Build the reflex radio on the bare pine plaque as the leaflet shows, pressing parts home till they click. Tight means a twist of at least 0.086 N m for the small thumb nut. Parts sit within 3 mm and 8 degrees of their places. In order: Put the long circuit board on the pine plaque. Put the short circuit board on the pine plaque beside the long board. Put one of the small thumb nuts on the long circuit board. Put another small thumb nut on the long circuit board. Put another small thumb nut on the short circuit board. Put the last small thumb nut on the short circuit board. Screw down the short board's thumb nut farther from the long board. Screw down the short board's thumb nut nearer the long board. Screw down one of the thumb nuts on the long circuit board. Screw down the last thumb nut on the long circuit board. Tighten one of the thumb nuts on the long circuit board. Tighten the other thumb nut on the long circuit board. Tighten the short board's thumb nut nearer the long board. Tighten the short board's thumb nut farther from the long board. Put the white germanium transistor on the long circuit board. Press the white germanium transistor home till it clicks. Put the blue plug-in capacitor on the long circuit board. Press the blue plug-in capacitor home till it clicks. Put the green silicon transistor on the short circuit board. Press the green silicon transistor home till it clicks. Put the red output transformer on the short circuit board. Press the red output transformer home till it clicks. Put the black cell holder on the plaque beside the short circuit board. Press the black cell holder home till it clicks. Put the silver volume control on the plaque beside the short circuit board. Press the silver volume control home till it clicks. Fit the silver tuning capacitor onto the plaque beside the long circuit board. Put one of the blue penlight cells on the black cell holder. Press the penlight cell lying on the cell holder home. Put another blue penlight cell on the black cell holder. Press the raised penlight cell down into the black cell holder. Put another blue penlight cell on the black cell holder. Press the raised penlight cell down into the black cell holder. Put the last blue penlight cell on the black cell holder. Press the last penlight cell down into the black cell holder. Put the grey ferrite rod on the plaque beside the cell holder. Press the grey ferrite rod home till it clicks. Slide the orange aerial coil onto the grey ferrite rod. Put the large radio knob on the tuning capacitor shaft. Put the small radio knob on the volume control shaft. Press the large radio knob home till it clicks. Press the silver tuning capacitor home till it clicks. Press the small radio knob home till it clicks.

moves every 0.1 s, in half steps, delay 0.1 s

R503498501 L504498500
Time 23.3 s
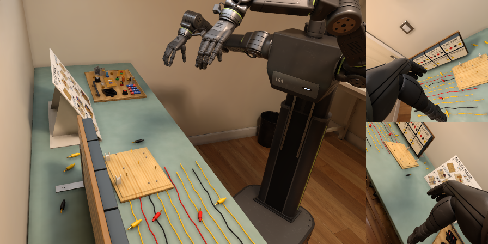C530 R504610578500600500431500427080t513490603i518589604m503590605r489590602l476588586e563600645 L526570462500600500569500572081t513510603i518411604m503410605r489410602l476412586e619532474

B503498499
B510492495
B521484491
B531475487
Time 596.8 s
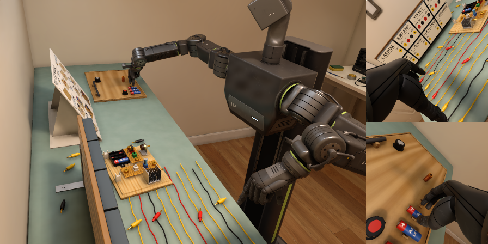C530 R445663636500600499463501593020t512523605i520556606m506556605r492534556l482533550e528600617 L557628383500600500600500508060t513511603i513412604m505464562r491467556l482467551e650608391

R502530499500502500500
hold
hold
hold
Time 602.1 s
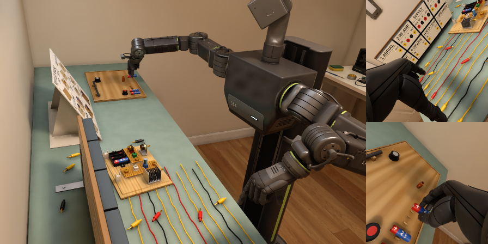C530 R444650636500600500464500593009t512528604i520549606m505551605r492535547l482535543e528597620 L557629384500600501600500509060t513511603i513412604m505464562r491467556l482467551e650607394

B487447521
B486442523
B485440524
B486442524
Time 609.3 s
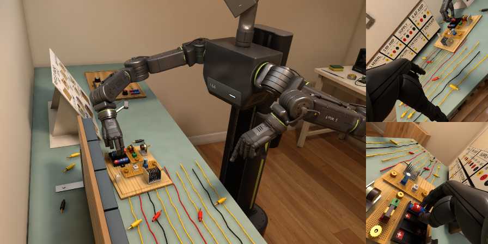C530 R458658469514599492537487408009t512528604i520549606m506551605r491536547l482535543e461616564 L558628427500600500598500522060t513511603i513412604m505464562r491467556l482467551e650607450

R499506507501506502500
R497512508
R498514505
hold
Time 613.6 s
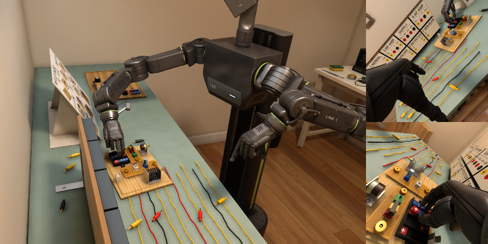C530 R458660470508600494539491408014t512526605i520553606m506553605r491536547l482535543e460616565 L558628427500600500598500522060t513511603i513412604m505464562r491467556l482467551e650607450

Rr500499503l500499502
Rr500500502l500500502
Rr500500502l500500501
Rl501499502
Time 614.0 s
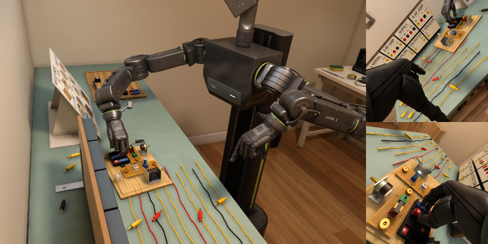C530 R460660471501600500548499412016t513525605i520554606m506554605r491534552l482533547e461614563 L558628427500600500598500522060t513511603i513412604m505464562r491467556l482467551e650607450

hold
Rr500500502l500500501
Rl500500501
Rr500500502
Rt500505500i500494500m500495500l500500501
hold
Rt500505500
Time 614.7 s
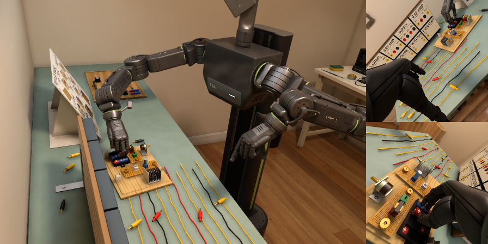C530 R460660471501600500548499412011t513527605i520551606m506551605r492534555l482532550e461614563 L558628427500600500598500522060t513511603i513412604m505464562r491467556l482467551e650607450

Rt500506498i499496499m499498499
Rt502517493i498491496m499492496r500500498l501501498
Rt500504499i500498499m500498499r500500499l501500500
R501502502501500502500t501510496i499495498m500495498r500500498l501501499e501496497
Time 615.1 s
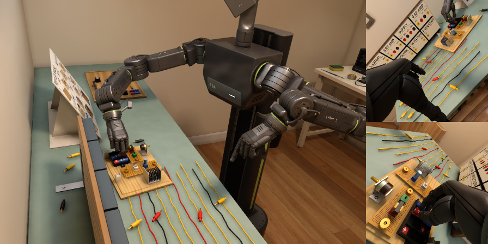C530 R460660471501600500548499412000t513535603i519545605m505547604r492534555l482533550e461614563 L558628427500600500598500522060t513511603i513412604m505464562r491467556l482467551e650607450

R502510504t500503499i500498499m500499500r500500498l501500498e500494500
R504516503t500498501i500500501m500502501e501500497
R501520502t500493502i501503501m500503502r500500502l500500501
R501520502r500500502
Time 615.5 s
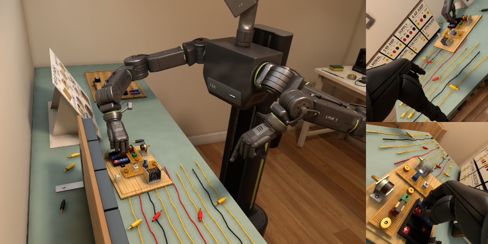C530 R460661471500600500548500412000t513537602i519545604m505545603r492534553l483533548e461614563 L558628427500600500598500522060t513511603i513412604m505464562r491467556l482467551e650607450

R499522503t500494502
R499524503t500496502r500500501l500500501
R499526503t500502499i499498499m500498499
R499528503t500505499i499496499m500497499r500500499l500500499
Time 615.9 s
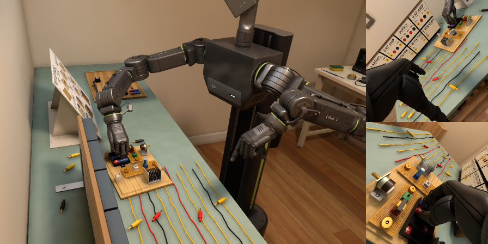C530 R460663471500600500548500412004t513531604i520548605m505548605r492534555l482533550e461615562 L559628427500600500598500522060t513511603i513412604m505464562r491467556l482467551e650607449

Rt500508497i499497499r500500498l500500498
R498514505t500507498
R498494505503500501500r500501498
R495478503
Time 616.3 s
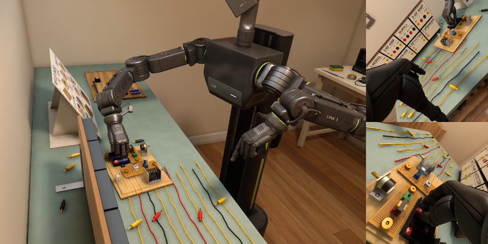C530 R460664471500600499548499412003t513531604i519546605m505547604r492534554l482533548e461615562 L559628427500600500598500522060t513511603i513412604m505464562r491467556l482467551e650607449

R488472499i500497499m500497499
R481472494t500504499m500496498
R474482488t500496502i501502501m500501501r500499503l500500501
R473496486
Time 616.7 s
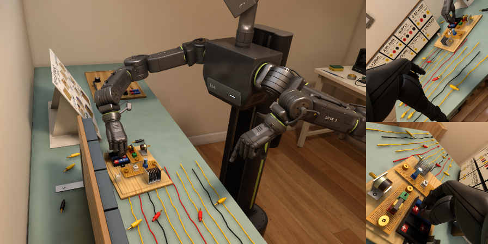C530 R458660470500600500548501412000t513536603i520545604m505545604r492535553l482533548e461613561 L558628427500600500598500522060t513511603i513412604m505464562r491467556l482467551e650607449

R478512491
R489522496l500500501
R496526502
R499524503
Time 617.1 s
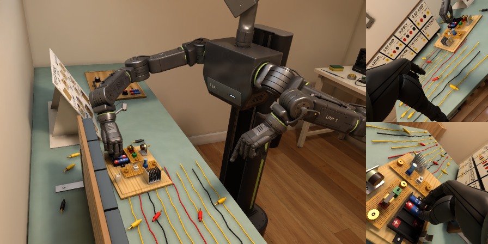C530 R455662468500600501548501412003t513532605i520547605m505547605r492534555l482533549e462614558 L558628427500600500598500522060t513511603i513412604m505464562r491467556l482467551e650607449

R499520503
Rl501500501
R499498503
Rt500500499
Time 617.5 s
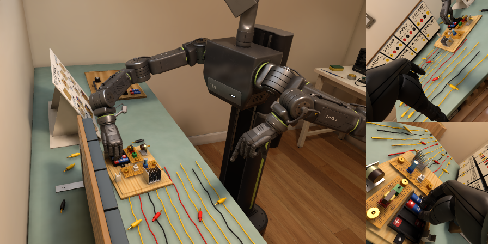C530 R455663468500600500548500412004t512531605i520547605m505548605r492534555l482533550e463615557 L559628427500600500598500522060t513511603i513412604m505464562r491467556l482467551e650607449

Ri499500500
Ri499500500
Rt500501500
hold
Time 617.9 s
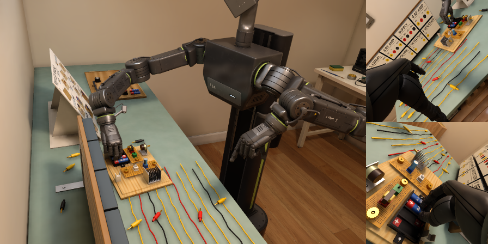C530 R455663468500600500548501412004t513531604i520548605m505548606r492534556l482533550e463615558 L558628427500600500598500522060t513511603i513412604m505464562r491467556l482467551e650607449

R500506504m500499499
R502518504
R502526504499500498500
R500526504i501500500
R500526504i501500500
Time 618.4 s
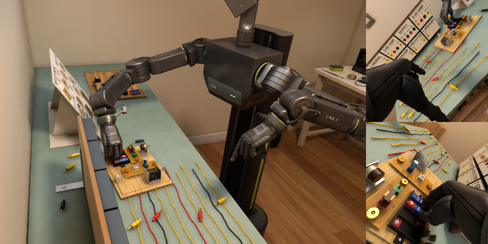C530 R455664468500600499548500412004t512530605i519547605m505547604r492534556l482533550e463615558 L559628427500600500598500522060t513511603i513412604m505464562r491467556l482467551e650607449

R500526504502500499500
R500516504m501499502
R501496506t501503500i501502501
R498478505m501500502
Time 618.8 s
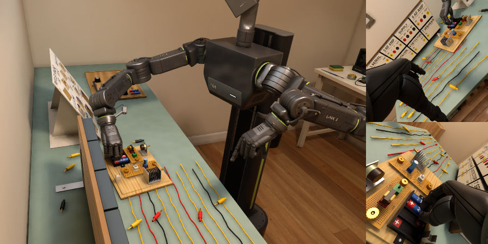C530 R455664468500600499548499412004t512530605i520546605m505547604r492534556l482533550e463616558 L559628427500600500598500522060t513511603i513412604m505464562r491467556l482467551e650607449

R497464504
R494452501
R490450498t500500499i499500500m499500500
R489462496t500499500i499499500
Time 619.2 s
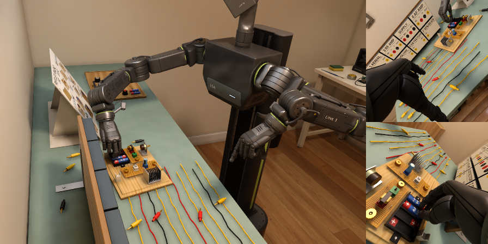C530 R454658468500600500548500412002t513533605i521548606m506547606r492534556l482533550e462613558 L558628427500600500598500522060t513511603i513412604m505464562r491467556l482467551e650607449

hold
Rm500500499
hold
hold
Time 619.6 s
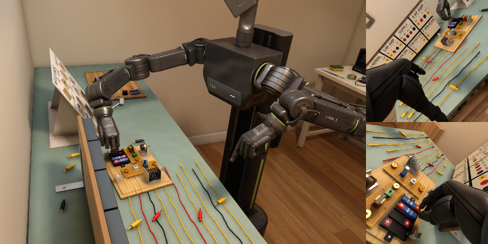C530 R453655467500600500548500412003t513531605i520547606m505547605r492534556l482533550e463612556 L558628427500600500598500522060t513511603i513412604m505464562r491467556l482467551e650607449

hold
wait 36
R500476527t500498500i500502500m500502501
R500458554500502500500t500493500i500508500m500508501e475480557
R498458601t500492500m500508500e463480610
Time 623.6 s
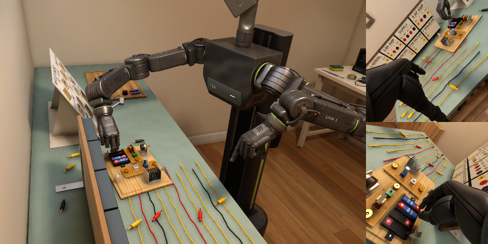C530 R452653469500600500548500412007t513530605i520549606m505549606r492534556l482533550e461611560 L558629427500600500598500522060t513511603i513412604m505464562r491467556l482467551e650607450

R500474640500504500500
R501492669
R501502682501504497500m500501500
R502504686
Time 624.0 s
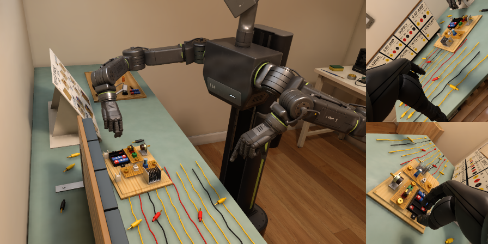C530 R452650492499600499546500411019t513524605i520555606m505555605r492534556l482533550e456610584 L558628427500600500598500522060t513511603i513412604m505464562r491467556l482467551e650607450

R502506686501504497500
R503506688e535484675
R501506687502504499500e549478668
R501506687e562466663
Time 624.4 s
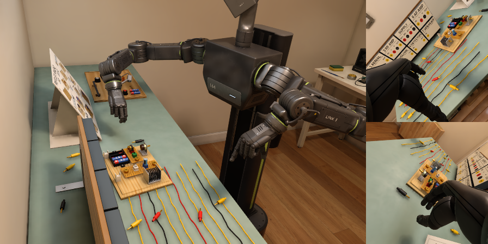C530 R452651521500600499544499410019t513523605i520555606m505555605r492534556l482533550e460608612 L558628427500600500598500522060t513511603i513412604m505464562r491467556l482467551e650607449

R502506686502504499500
R502508686
R502506686
R502506686502504499500
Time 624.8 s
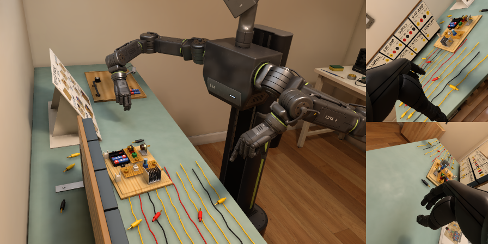C530 R451652546500600499542499409019t513523605i520555606m505555605r492534556l482533550e469604631 L558628427500600500598500522060t513511603i513412604m505464562r491467556l482467551e650607449

R502506686
R502506686502504499500
R500506685
R500506685502504499500
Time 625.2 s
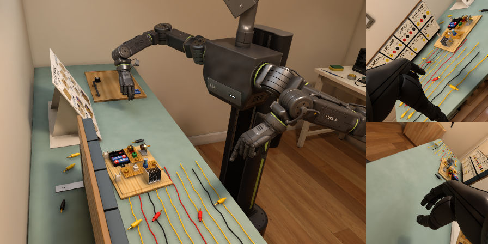C530 R451654579500600499540500408019t513523605i520555606m505555605r492534556l482533550e489594651 L558628427500600500598500522060t513511603i513412604m505464562r491467556l482467551e649607449

R501506684
R502508682500504500500
R502510673
R502522644
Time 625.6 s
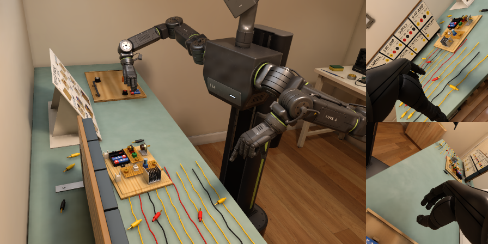C530 R451655607500600499538499408019t513523605i520555606m505555605r492534556l482533550e502588657 L558628427500600500598500522060t513511603i513412604m505464562r491467556l482467551e649607449

R501534606502502499500
R500530564
R501520533
hold
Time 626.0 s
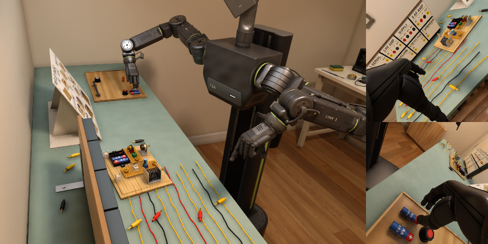C530 R451659620500600499537499407019t513523605i520555606m505555605r492534556l482533550e504587658 L558628427500600500598500522060t513511603i513412604m505464562r491467556l482467551e649607449

hold
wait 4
R501498497
hold
hold
